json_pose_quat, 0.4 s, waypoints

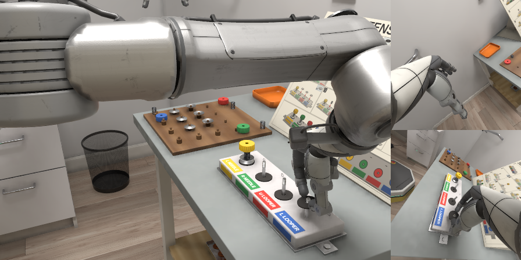R 653 -454 874, 0 1 -100, 11 99 1, 11, tips 17 32 123, 18 69 124, 7 48 70, -11 45 62. L 584 338 1087, 0 0 -100, -100 0 0, 104, tips 9 10 133, 25 -112 135, 6 -113 135, -11 -113 131. Base. Camera 381 -900 1222, 20 89 -41, 97 -24 -4
{"right": {"position": [0.653, -0.454, 0.874], "rotation": [0.002, -0.057, -0.998, -0.004], "gripper": 0.011, "thumb": [0.017, 0.032, 0.123], "index": [0.018, 0.069, 0.124], "middle": [0.007, 0.048, 0.070], "ring": [-0.011, 0.045, 0.062]}, "left": {"position": [0.584, 0.338, 1.087], "rotation": [0.001, 0.707, -0.707, -0.001], "gripper": 0.104, "thumb": [0.009, 0.010, 0.133], "index": [0.025, -0.112, 0.135], "middle": [0.006, -0.113, 0.135], "ring": [-0.011, -0.113, 0.131]}, "base": [0.000, 0.000, 0.000]}

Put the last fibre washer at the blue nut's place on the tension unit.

{"right": {"position": [0.653, -0.454, 0.866], "gripper": 0.000, "thumb": [0.017, 0.037, 0.121], "index": [0.019, 0.065, 0.122], "ring": [-0.011, 0.044, 0.064]}, "left": {"rotation": [0.001, 0.707, -0.707, 0.000]}}
